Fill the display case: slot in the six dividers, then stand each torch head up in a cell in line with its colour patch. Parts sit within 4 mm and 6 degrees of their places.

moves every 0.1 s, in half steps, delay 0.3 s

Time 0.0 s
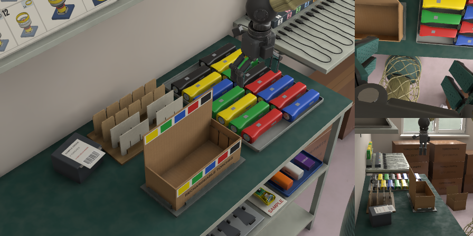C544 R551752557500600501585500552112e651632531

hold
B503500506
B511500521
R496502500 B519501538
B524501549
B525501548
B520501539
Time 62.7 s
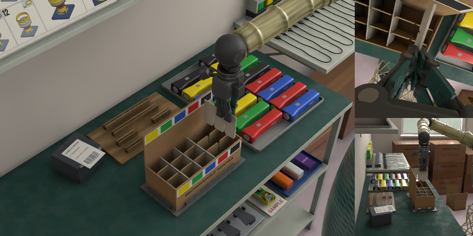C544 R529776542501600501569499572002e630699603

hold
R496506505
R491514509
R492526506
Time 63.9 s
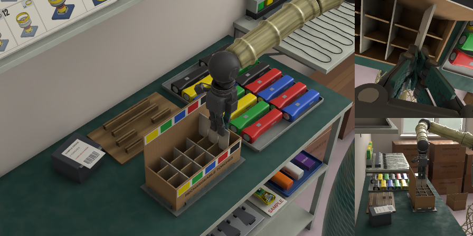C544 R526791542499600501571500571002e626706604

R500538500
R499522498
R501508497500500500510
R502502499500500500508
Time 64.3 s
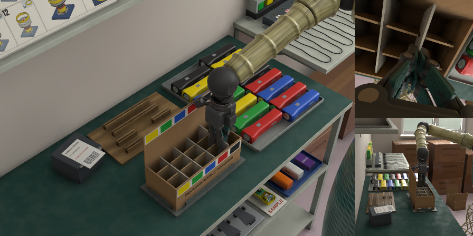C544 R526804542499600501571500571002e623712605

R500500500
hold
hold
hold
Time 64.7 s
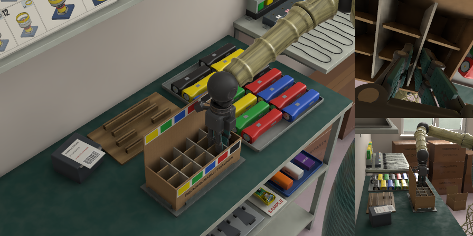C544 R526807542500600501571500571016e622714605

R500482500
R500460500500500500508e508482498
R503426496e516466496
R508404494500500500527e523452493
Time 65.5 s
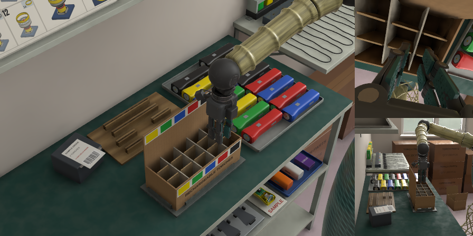C544 R527793542499600501571500571034e626706604

R589462589523470479500e575470502
R589466594524468476500e574474500
R587468595524468476500e576476499
R588468596524468476500e580480497
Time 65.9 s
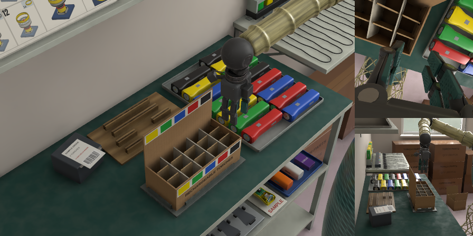C544 R540778550506599511560488579044e638697604

R590468596527468477500e583482495
R591468597527468477500e587488494
R588468596527468477500e593494493
R585468596527468477500e595500492
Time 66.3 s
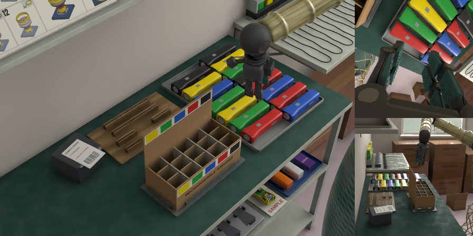C544 R559770570516594530537466587044e655692604

R583468592525468478500e597504488
R577470584523470479500e594506485
R560478564519478484500e573494480
R536488540512486489500e544478480
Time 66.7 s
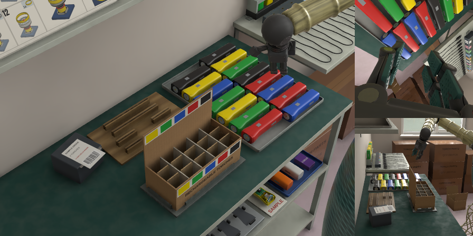C544 R577763591520584551509446584044e676691603

R515494520e518480486
hold
R500500500
hold
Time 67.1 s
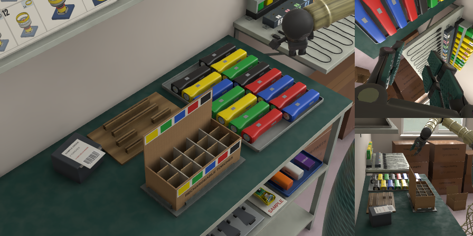C544 R590759605519574564489437577044e692690600

hold
B500500503
B500500509
B499500517
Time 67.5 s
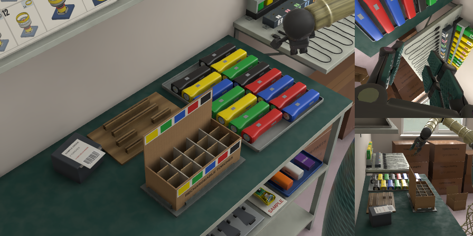C544 R591758606519574565488436576044e693689599

B499500524
B499500530
R497500499 B498500536
R497500499 B498500543
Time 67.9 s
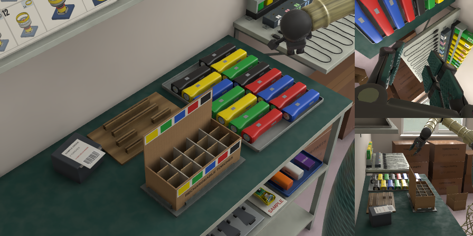C544 R587758605518574565486436576044e689689600

B498500549
R496498497 B498500554
B498500559
R499500498500498500500 B498500564
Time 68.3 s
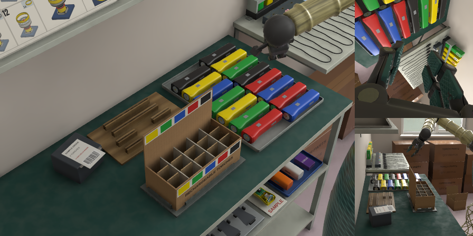C544 R569758599511574567479436574044e671689605

R499500498 B497500569
B497500573
B497500576
B497500579
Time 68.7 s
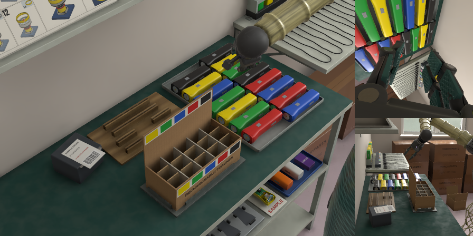C544 R542758584498574568466436569044e641688608

R499500498 B497500581
B497500583
B497499584
B497499585
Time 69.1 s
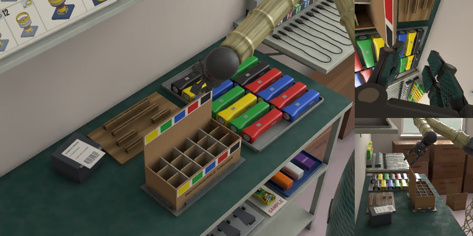C544 R511758559483574566451436559044e603688605

R501498497 B497499585
B497499585
B497499583
B497499582
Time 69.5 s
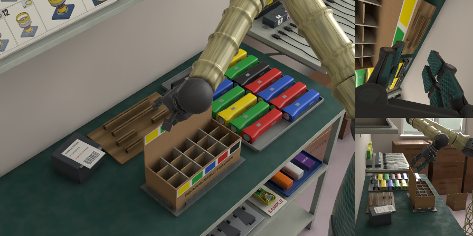C544 R485759523467574559437436545044e562688591

B497499579
B497499577
B498499574
B498499570
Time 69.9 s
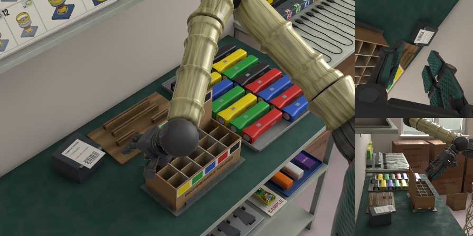C544 R469758483453574549428436528044e526688567

B498499566
B498499561
R501498502 B498499556
B498499550
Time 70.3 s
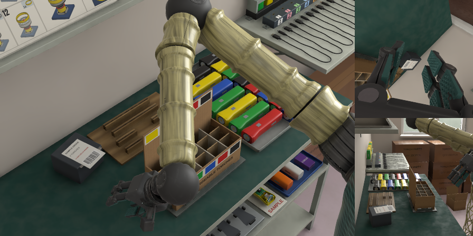C544 R463758444444574538424436511044e500688539

B499499545
R501500502 B499499539
B499499533
B499499525
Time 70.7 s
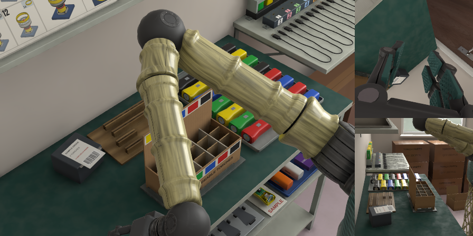C544 R465758414438574527423436498044e485688515

B500499519
R501498502 B500499512
R499500503
B498499497
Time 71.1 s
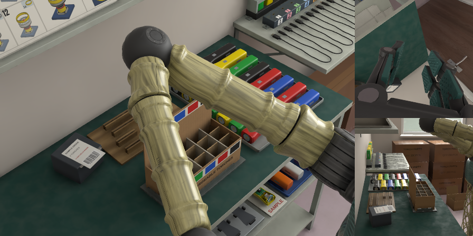C544 R468758397436574521424436490044e478688499

B494499487
B489499476
R504498503500502500500 B484500464
B480500452
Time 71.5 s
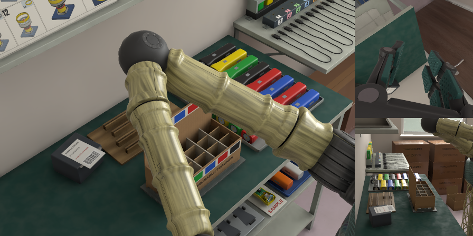C544 R469759395435574520424436488044e477689497

R502498504 B476501442
B472501434
R502498504 B468502426
B465503418
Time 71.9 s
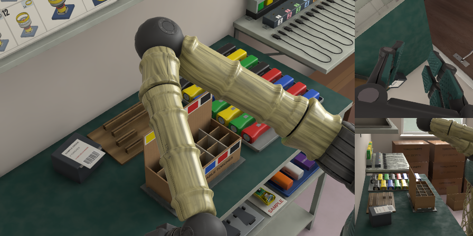C544 R471759412437574525423436495044e488688513

B462503414
B460504413
R504498498 B460504410
B459505411
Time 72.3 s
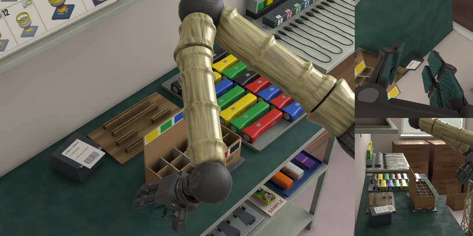C544 R480759453443574537424436510044e516689549

B459505413
B460505416
B462504421
B463504427
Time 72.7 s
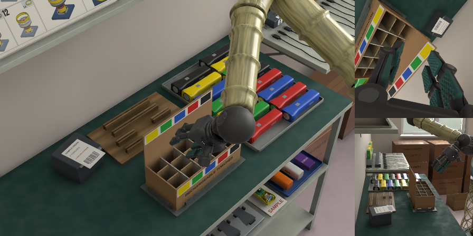C544 R504759502454574549428436528044e562689586

B466504433
R500498496 B469503440
B473503449
B477503457
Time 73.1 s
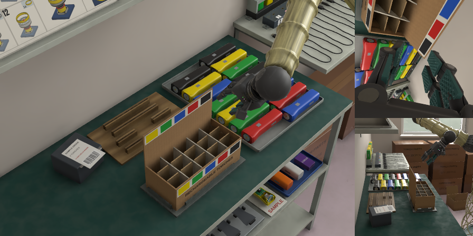C544 R538759542467574559437436544044e614689610

R496500497 B482502466
B487502476
B491502484
R495500496 B496502492
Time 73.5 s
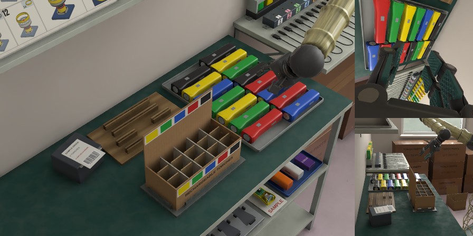C544 R567758564477574564446436554044e653689619

hold
hold
hold
hold
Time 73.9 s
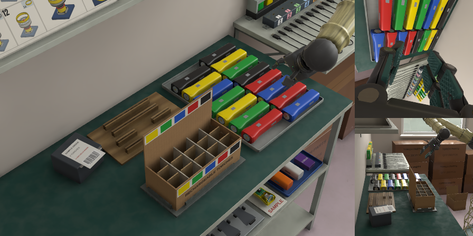C544 R577758570480574565448436557044e665688620

hold
hold
B500500500
Re502480490
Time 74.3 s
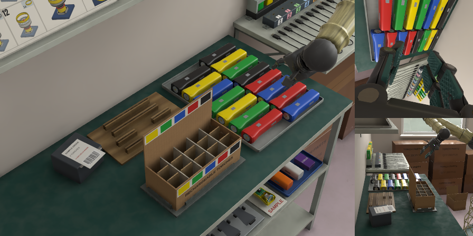C544 R577758570481574565448436557044e665688620

Re505456479
Re506446472
Re507444470
Re506444468
